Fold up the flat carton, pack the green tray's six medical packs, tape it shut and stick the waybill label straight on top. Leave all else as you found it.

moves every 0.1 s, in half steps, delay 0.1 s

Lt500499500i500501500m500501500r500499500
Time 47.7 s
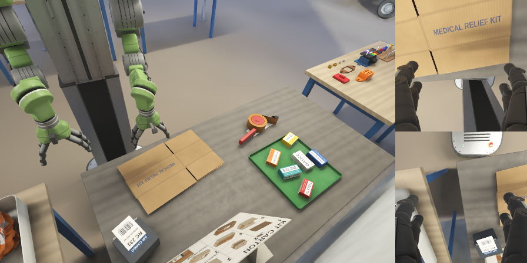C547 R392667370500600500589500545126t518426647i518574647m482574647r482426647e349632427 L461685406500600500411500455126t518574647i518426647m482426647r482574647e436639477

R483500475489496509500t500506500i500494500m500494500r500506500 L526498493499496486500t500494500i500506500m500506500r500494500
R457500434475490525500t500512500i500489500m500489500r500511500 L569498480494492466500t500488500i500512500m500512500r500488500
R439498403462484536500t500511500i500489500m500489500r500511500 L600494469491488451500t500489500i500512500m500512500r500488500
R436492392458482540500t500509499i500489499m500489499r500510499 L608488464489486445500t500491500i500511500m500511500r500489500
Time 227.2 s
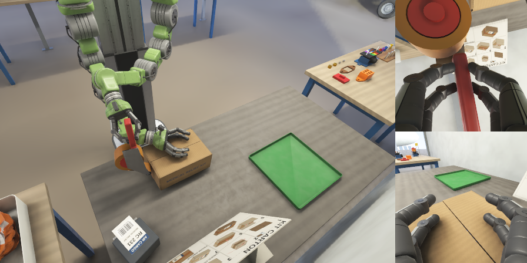C547 R500696409599515497497500400076t519454646i518545646m482545647r482455647e396674475 L449656381547546425588480543015t519516646i518485644m482488644r482520648e444657495

L517456511493492512500
Rr500494500 L523462513487490521500
R500516506500500504500m500507500 L529474518485488525500t500472485i500536480r500456473
Rm500506500 L533484522485490525500m500535480r500458474
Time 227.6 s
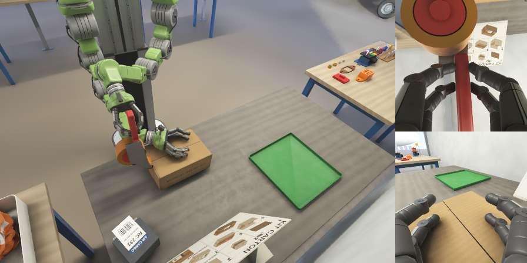C547 R500696409599515497497500400076t519454646i518545646m482547646r482455647e396674475 L453648383545547424587494548015t519516646i518485644m482486646r482517647e446655495

L539492526489494519500t500473485i500536479m500537478
R500512506t500503500i500497500m500501500r500500501 L548500531491496514500
R500500506t500509500i500491500m500493500r500508500 L543500526
R496490508500502502500t500512500i500489500m500488500r500511500e498498502 L533498522496500504500e517522513
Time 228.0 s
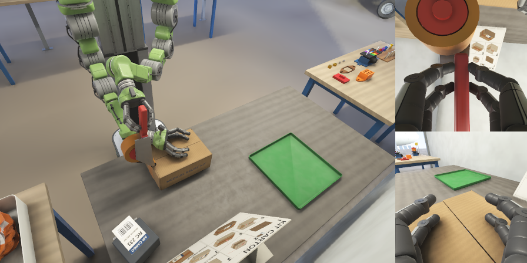C547 R500696410599516497497500400073t519455646i518544646m482548647r482456647e396674475 L461647388542546422585509552015t519516646i518484645m482485646r482516647e450659499

R477486515500510502500t500505500i500495500 L529498520498500504500
R453486526500522500500t500504500i500495500m500490500r500505500 L533502524498500504500
R436488535500532500500r500502500 L535502526498500504500
R430494538500534500500t500505500i500493500m500495500r500506499 L537502528498500504500
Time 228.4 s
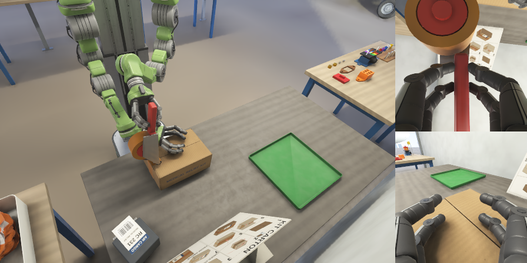C547 R493694412598517487487500401056t519464646i518536646m482536647r482465647e391674482 L467647391541546421585512551015t519515645i518484645m482485646r482516647e454663502

R434500537498532500500t500501500i500499500m500499500r500501500 L545502528498500504500
R444506529500528498500 L550502531498500506500
R467518516500518498500 L562502537496500508500
R488526507 L572502544493502510500
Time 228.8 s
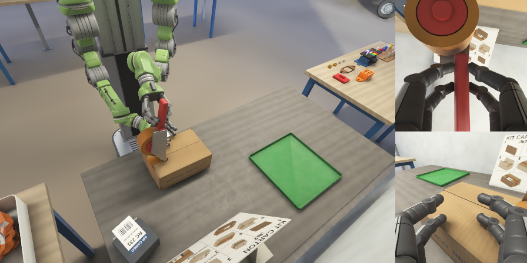C547 R480694418593517467466500406052t519466646i518533646m482534647r482467647e379675501 L476647397539546420585516551015t519516645i518484645m482485646r482516647e458666506

R500520502 L583504550491502512500
L589506555491502514500
R500516504502500502500 L595508557491500514500
L595510557491500514500
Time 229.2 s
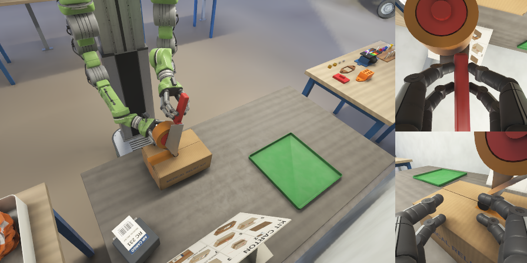C547 R480695418592516465465499406052t519466646i518534646m482533646r482466647e378676503 L493647408533544417584527548015t519515645i518484645m482485646r482516647e466670516

L597516557489500517500
R500516502 L597522557489500519500
L599528559487500521500
Rm500502500 L601530559487500521500
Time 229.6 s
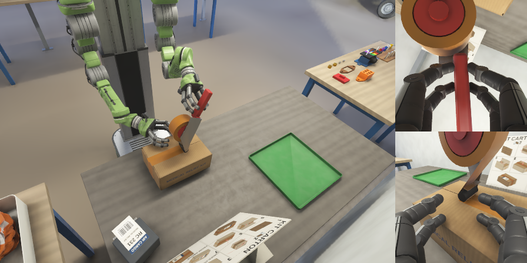C547 R480695418592516465465499406052t519466646i518534646m482533646r482466647e378676503 L512650419527541413579542544015t519515645i518484645m482486646r482517647e473674526

L601530557487500521500
L601530557487500519500
L599532557487500519500t499475487r500459473
L595530555487500519500
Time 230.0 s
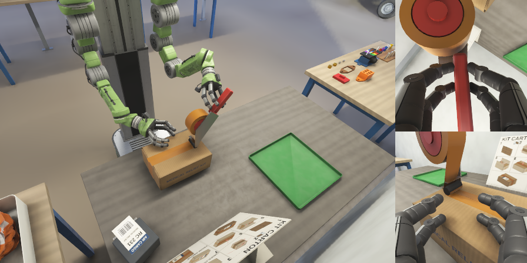C547 R480695418592516465465499406052t519466646i518534646m482533646r482466647e378676503 L532655432520535408571560538015t519515645i518484645m482486646r482517647e477677535

L580528544487500519500
L560526533489498521500
Rm500502501 L541520522490494532500
L531514518490490540500
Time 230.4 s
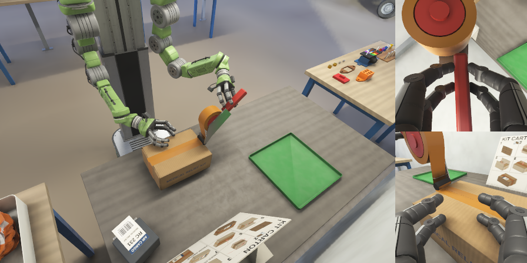C547 R480695418592516465465499406052t519466646i518534646m482534646r482466647e378676503 L547660440514529405559574532015t518515645i518484645m482486646r482517647e482678538

L527524515490492534500
Rm500503501 L525534515491496520500t501474486m500540476r500462476
Rr500500499 L516534509
L504518502496500504500
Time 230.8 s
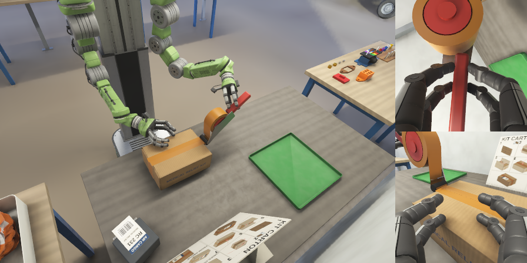C547 R480695418592516465464499407052t519466646i518534646m482533646r482466647e378676503 L552667444513526404542586529015t518515645i518484646m482484647r482515645e483679540

L498506498497498510500
L496502498495496518500
L494500496495496522500
Rm500504501r500500501 L494504496495496522500t500475487i500538477m500541475r500464478
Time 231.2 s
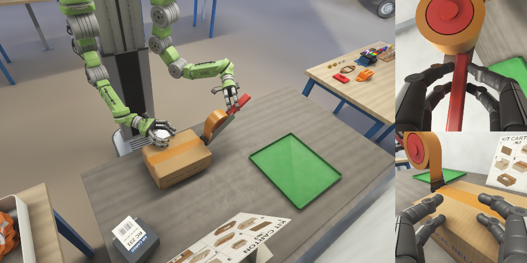C547 R480695418592516464464499407052t519466646i518534646m482533647r482466646e378676503 L552668444513525404535589528015t518515645i518484646m482482648r482513644e483680540

L494512496495498516500
L494524498i500540475m500543474r500467481
L494530498
L496530498
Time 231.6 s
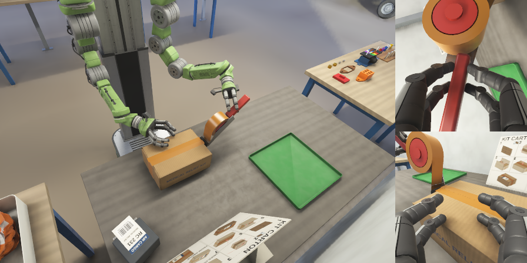C547 R480695418592516465464499407052t519466646i518534646m482534647r482467646e378676503 L552672444512525404529592528015t517515644i518483647m482481648r482512644e482680540

L496528496
L492524496498500502500
L477496487505500488500
L461468476513500477500m500544473r500468482
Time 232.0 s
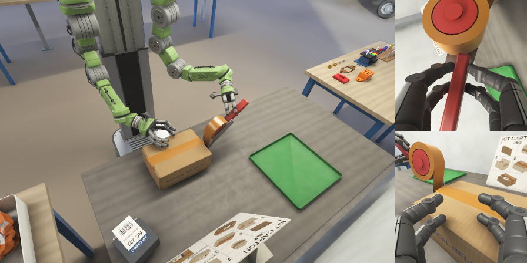C547 R480695418592516465464499407052t519466646i518534646m482534647r482467646e378676503 L552677443513526404530591529015t517515644i518484647m482481648r482512644e481681541

L456454470515500473500
L459462474513500479500
Rr500499500 L473476485507500488500
hold
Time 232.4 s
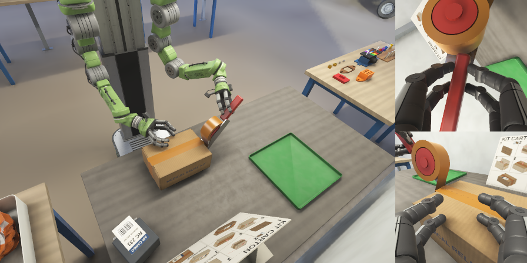C547 R480695418592516465464499407052t519466646i518534646m482534647r482466647e378676503 L545670439518534408547579539015t517515645i518484647m482481648r482512644e478680540

hold
Rr500499501 L496498496
Rm500504500 L496496496496502502500t502476489i500539474m500544472r499469483
R500506502 L498488498503504490500
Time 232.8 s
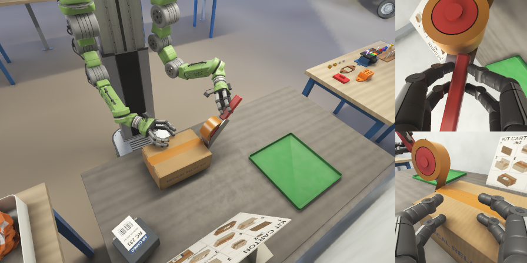C547 R480695418592516465464499407052t519466646i518534646m482534647r482466647e378676503 L544670439519535408548578539015t517515645i518484647m482481648r482512644e478680540

R500496500 L502476500507506476500
R499482490506498508500r500498500 L500454500509506472500i499540473m499545470r499468482
R495466476507498514500 L494436500509506474500t500476488m499543471r499466480
R492452460509496524500m500500501r500500499 L486410497509504478500
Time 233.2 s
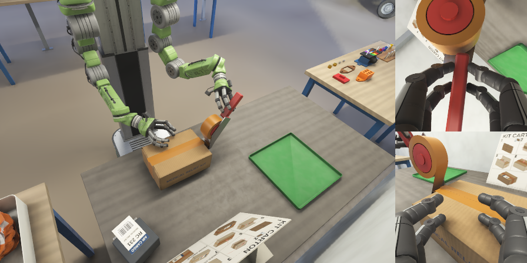C547 R480693417592520466465500406052t519466646i518534646m482537647r482465647e378675502 L545664438521537410562567542015t519515645i518484646m482483647r482514645e479679539

R489450447510496533500m500498500 L480396493507502482500i499539474m499542472r499465480e530470466
R489452443512496535500m500497500 L478394491507500486500e530470456
R489460449510498531500e522466461 L480410491505500490500e526466461
R492476470507498518500 L488446495502500494500
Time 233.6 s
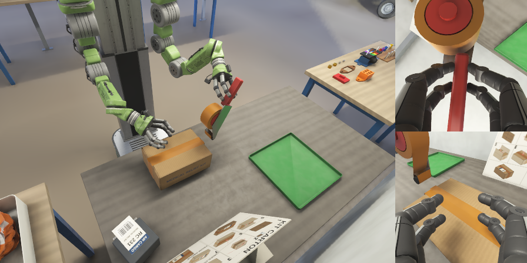C547 R478685407586541471468500405052t519466646i518534646m482535647r482466646e384665493 L541645437525540412570556545015t518515645i518484646m482483647r482514645e484673532

hold
hold
hold
L498496504
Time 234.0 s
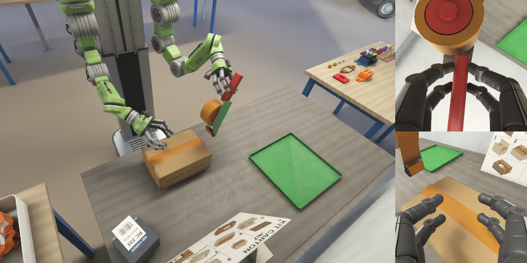C547 R477683404584547472468500405052t519466646i518534646m482535647r482466646e386663488 L540641436526540412571554545015t518515645i518484646m482483647r482514645e486670529

hold
R498500500 L496498502
L494496502
L494496504
hold
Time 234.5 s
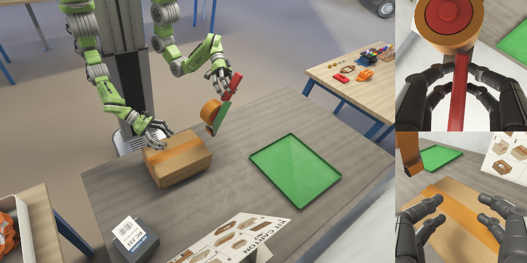C547 R477683404584546472468500405052t519466646i518534646m482535647r482466646e387663488 L540641436526540412571554545015t518515645i518484646m482483647r482514645e486670529

hold
B501501500
Li499539474m499543472r499465481 B507503503
B520507507
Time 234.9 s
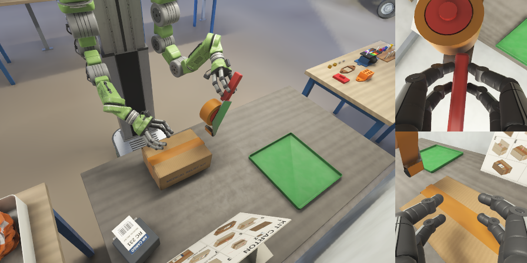C547 R477683404584546472468500405052t519466646i518534646m482535647r482466646e387663488 L540640436526540412571554545015t518515645i518484646m482483647r482514645e486670530

B533511512
B542514515
B543514516
L506502496500500502500 B536512514
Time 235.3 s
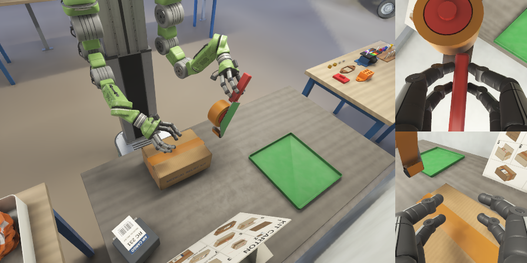C547 R490683398585546475471500404052t519466646i518534646m482535647r482466646e397663479 L551640433528540413570554547015t518516645i518484646m482484647r482515646e495670524

B523508509
hold
hold
hold
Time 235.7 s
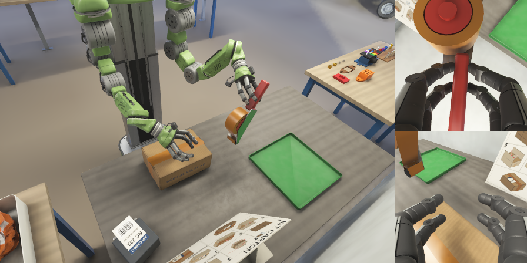C547 R504684392585547477474500403052t519466646i518534646m482535647r482466646e407663472 L566642427530541414568554550015t518516645i518484646m482484647r482515646e504670519

hold
L506506492
hold
hold
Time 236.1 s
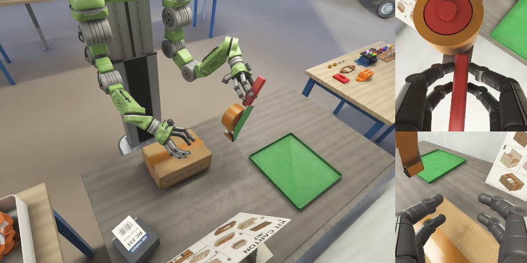C547 R502683393586546477474500403052t519466646i518534646m482535647r482466646e407663472 L563640429531540414568554549015t518516645i518485646m482484647r482515646e504670519

hold
hold
hold
L511528513527508483500
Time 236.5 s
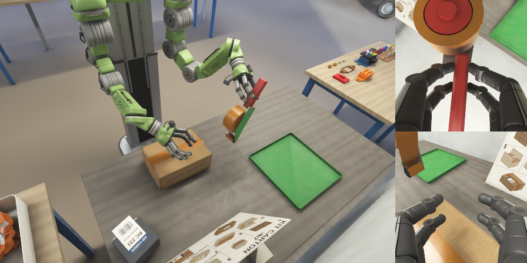C547 R503683393586546477474500403052t519466646i518534646m482535647r482466646e407663472 L563640429531540414568554549015t518516645i518485646m482484647r482515646e504670519

L527560523554516467500
L536576532570524460500
L534570534570528462500
L532568538570532466500
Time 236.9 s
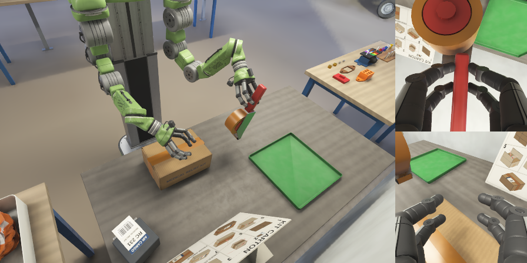C547 R503683393586546477474500403052t519466646i518534646m482535647r482466646e407663472 L568651433532559426581524554015t518516645i518485646m482484647r482515646e507668516

L532568538570536470500
L532566534571540474500
L534566532571544478500t501475488i499538474m499541472r499463479
L532570530571546482500
